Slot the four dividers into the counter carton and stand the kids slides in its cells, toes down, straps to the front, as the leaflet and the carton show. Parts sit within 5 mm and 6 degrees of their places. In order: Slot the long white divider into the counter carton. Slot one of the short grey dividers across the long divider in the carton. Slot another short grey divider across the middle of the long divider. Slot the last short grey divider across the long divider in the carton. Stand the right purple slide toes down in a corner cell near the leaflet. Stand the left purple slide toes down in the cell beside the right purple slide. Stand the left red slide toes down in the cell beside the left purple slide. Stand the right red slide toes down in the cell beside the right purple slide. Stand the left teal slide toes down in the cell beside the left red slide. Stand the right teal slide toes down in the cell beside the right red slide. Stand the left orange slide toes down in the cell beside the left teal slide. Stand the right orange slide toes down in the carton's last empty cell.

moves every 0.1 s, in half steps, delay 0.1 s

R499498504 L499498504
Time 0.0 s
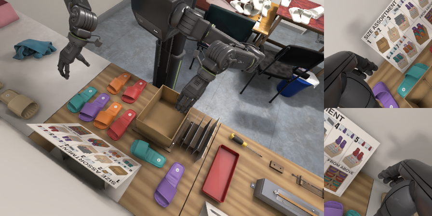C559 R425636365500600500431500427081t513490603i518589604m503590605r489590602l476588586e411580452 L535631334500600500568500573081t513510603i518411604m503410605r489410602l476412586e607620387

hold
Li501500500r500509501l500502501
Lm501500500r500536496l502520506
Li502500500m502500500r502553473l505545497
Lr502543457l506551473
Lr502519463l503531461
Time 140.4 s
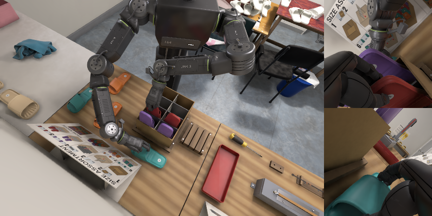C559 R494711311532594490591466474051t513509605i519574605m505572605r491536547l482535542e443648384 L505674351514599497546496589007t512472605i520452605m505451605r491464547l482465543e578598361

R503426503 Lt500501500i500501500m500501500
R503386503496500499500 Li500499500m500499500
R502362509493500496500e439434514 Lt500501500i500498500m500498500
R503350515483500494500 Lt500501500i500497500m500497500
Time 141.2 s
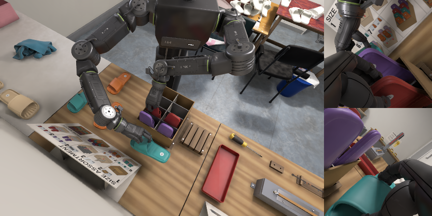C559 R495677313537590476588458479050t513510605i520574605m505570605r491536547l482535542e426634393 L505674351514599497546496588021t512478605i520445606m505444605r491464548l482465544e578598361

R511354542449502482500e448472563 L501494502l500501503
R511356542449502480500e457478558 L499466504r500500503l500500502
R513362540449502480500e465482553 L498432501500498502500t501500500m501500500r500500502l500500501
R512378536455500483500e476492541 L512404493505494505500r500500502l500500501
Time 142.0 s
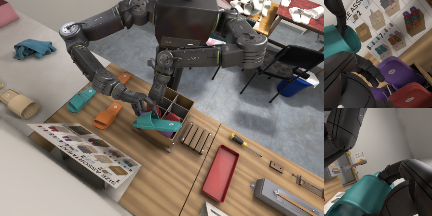C559 R498639322548564440580440501049t512510604i520574605m505570605r491536547l482535542e415628407 L510657348509600503540494592031t513482605i520439606m506439605r492466555l482467549e591589362

L612444437529464524500
L604446437529462524500
L593448438529462524500
R501498504 L582452440529462524500
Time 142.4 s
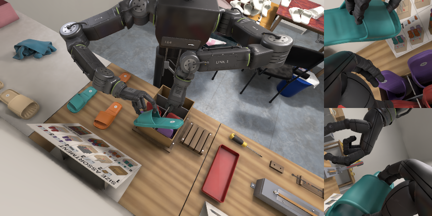C559 R498638322549562439579439502049t512510604i520573605m505570605r491536547l482535542e415628407 L526648338493598519523483596031t513482605i520439606m506439605r492466555l482467549e611590365

L572454439529462524500
Rt502515498i499491500 L560456440529462524500
L549456442529462524500
L536458445529462525500
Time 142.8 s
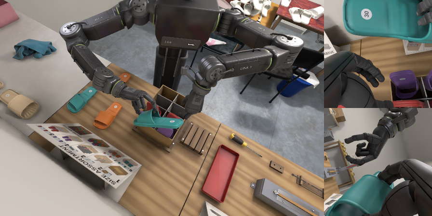C559 R498638322549562439579439502049t513510604i520573605m505570605r491536547l482535542e415628407 L536641329476592531506470595031t513482605i520439606m506439605r492466555l482467549e619592368

L527460447529462525500
L517462448529462525500
L506464450529462524500e481494493
L498464450529462524500e473484493
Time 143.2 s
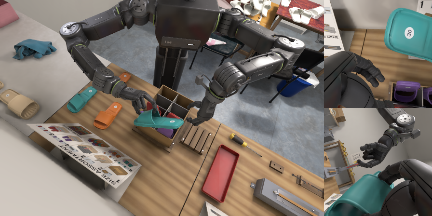C559 R498638322549562439579439502049t513510604i520573605m505570605r491536547l482535542e415628407 L539634320457582538493455589031t513482605i520439606m506439605r492466555l482467549e619593368

L493464451527462523500
L491464453527462525500
L489464452527460525500
L489464452529462525500
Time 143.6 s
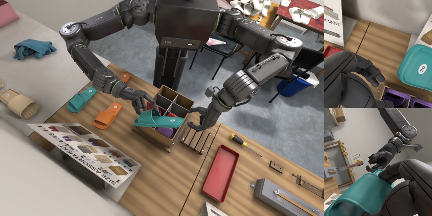C559 R498638322549562439579439502048t513511604i520573605m505569605r491536547l482535542e415628407 L537629312440569539482440578031t513482605i520439606m506439605r492466555l482467549e615592366

Rt502513498 L490466454527462523500
L491470461524468520500
L493476469519472517500
L494484482512482511500
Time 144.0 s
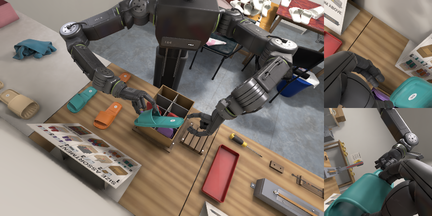C559 R498638322549562439579439502048t514511604i520573605m505569605r491536547l482535542e415628407 L535623305425555536477427564031t513482605i520439606m506439605r492466555l482467549e610593364

Rt501512499i499492500m500498500 L498490491
hold
hold
hold
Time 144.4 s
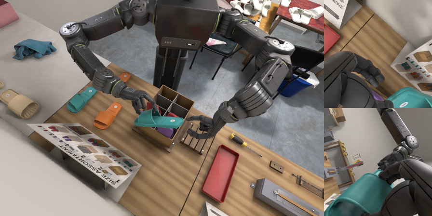C559 R498638322549562439579439502048t514510604i519573605m505569605r491536547l482535542e415628407 L534622303421551533475424560031t513482605i520439606m506439605r492466555l482467549e609593364

B499500500
B492502500
B479505501
B464508502
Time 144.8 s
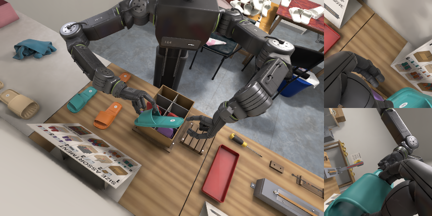C559 R499639324549563440579439501048t514510604i519573605m505569605r491536547l482535542e416628411 L535623305421551533475423559031t513482605i520439606m506439605r492466555l482467549e610593368

B451510502
Rt500513498 B444512502
B442513502
B446512502
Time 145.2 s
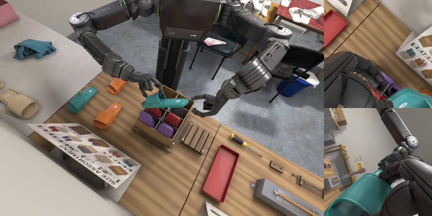C559 R505637349549562439579439503048t513511604i519573605m505569605r491536547l482535542e421628432 L542621330420551532475424560031t513482605i520439606m506439605r492466555l482467549e616593390

L500506492502500500500 B454510502
Rt500511499 B466507502
B480504501
hold
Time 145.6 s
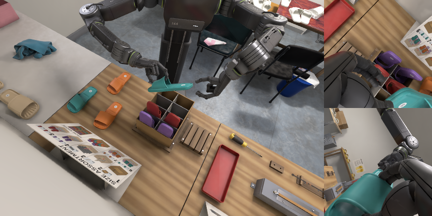C559 R510638363550562440579439503048t512510604i519573605m505569605r491536547l482535542e426628446 L546621344420551532475424560031t513482605i520439606m506439605r492466555l482467549e619594405

hold
hold
hold
hold
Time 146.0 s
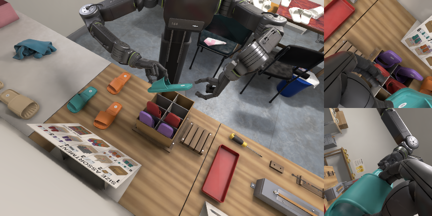C559 R509639362550563440579439502048t512510604i519573605m505569605r491536547l482535542e425628446 L545622343420551532475423559031t513482605i520439606m506439605r492466555l482467549e619593405

hold
hold
Rt502512499i499493500m500499499
hold
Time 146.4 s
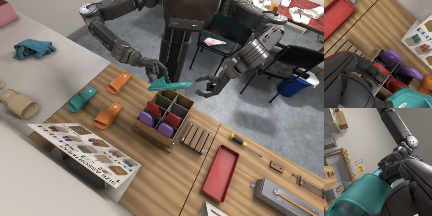C559 R509638363550562440579439503048t512510604i519573605m505569605r491536547l482535542e425628447 L545622344420551532475424559031t513482605i520439606m506439605r492466555l482467549e619593405

hold
hold
Rt502513498i500492500m500497500
hold
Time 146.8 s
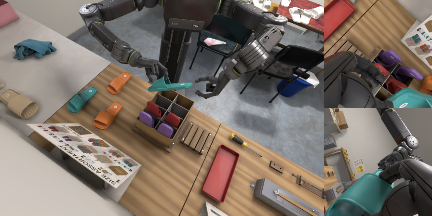C559 R509638363550562440579439503048t513511604i519573605m505569605r491536547l482535542e425628447 L545622344420551532475424559031t513482605i520439606m506439605r492466555l482467549e619593406

hold
L487502509495500497500
L473504518489500495500
Rt500512499m500498500 L459510525487500493500
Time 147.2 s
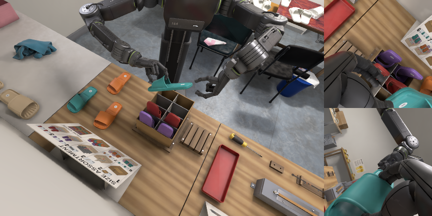C559 R509638363550562440579439503048t513511604i520573605m505569605r491536547l482535542e425628447 L544622344421553531474425561031t513482605i520439606m506439605r492466555l482467549e619593406

L455518526t500496500i500503500m500503500
L455524524t500493500i500506500m500505500
L463524518m500505500
Rt501511499i499493501m500499500 L476518513t500494500i500506500m500506500
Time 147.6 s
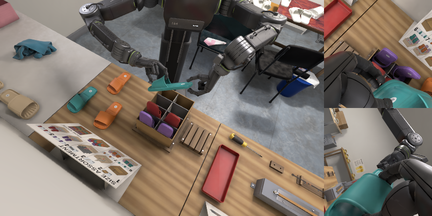C559 R509638363550562440579439503048t512511604i520573605m505569605r491536547l482535542e425628447 L537626348422556529472428564020t513477605i520444606m506444605r492466555l482467549e618593405

Lt500494500i500506500m500506500
Ri499493500 Lt500494500i500506500m500506500
Rt502513499i499491500m500497500 Lt499494500i500506500m500506500
Rt502514499 L501498504t500498499i500503499m500501499
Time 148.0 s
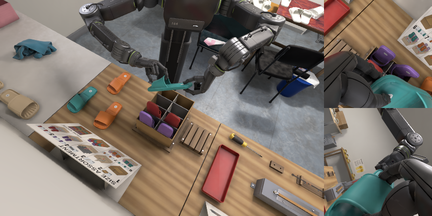C559 R509638363550562440579439503048t513510604i519573605m505569605r491536547l482535542e425628447 L535627348422556529472428564010t513472606i520450606m506450606r492466555l482467549e617593405

Rm500497499 Lt500492497i500503498m499503498
Rt501514498m500498499 Lt501486495i499505498m499505497r500500498l500500498
Rt501511499i500494500m500499500 Lt502483494i499507498m499507497
Rt500503500i500498500 Li498508497r500500497
Rt500499500i500501500m500501500 Ll501500498
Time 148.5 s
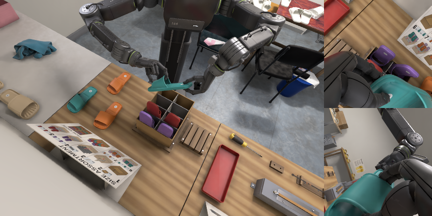C559 R509638363550562440579439503048t513511604i519573605m505569605r491536547l482535542e425628447 L535627348422556529472428564008t513470605i520450606m505450605r492466553l482467548e617593405

Rt500499500m500501500 Lr500500498
Rt500499500i500501500m500502500 Lr500500498l500500498
Rt500498500i500502500m500503500
Rt500493500i500506500m500507500r500499501l500500501 Lt501485494r500500498l500500498
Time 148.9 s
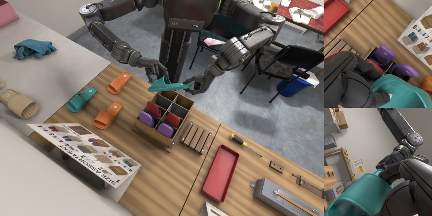C559 R509638363550562440579439503053t513508605i519576605m505571605r491536547l482535542e425628447 L535627348422556529472428564008t513470605i519450605m505450605r492466551l482467545e617593405

Rt500487500i500511500m500512500r500498503l501498502
Rt500486499i500511499m500513500r500499505l500499503 Lr500499498l500499498
Rt500491499i500506499l501498503
Ri501500500r500500502l500499504
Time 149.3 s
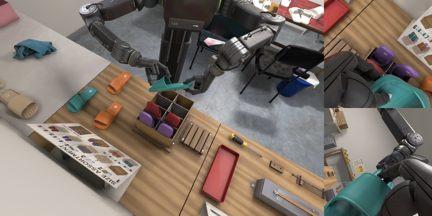C559 R509638363550562440579439503080t513493604i519587605m505585605r492534551l482533545e425628447 L535627348422556529472428564008t513470604i519450605m505450605r492466548l482466543e617593405

Rt500499500i501499500r500500502
Rl500500503 Lr500499499l500499500
Rr500500502
Rr500500502
